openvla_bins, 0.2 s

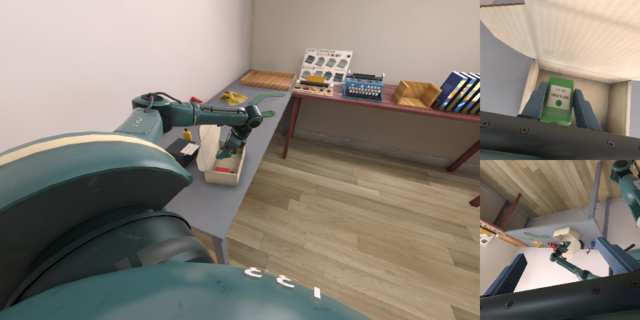R 341 167 58, -25 4 97, -66 72 -21, 110. L -72 -32 716, -54 55 64, 19 -66 73, 41. Base. Head 46 42. Camera 587, 0 -74 -67

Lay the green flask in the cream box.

128 128 128 128 128 128 255 123 138 138 128 128 128 83 128 128 128 128 128
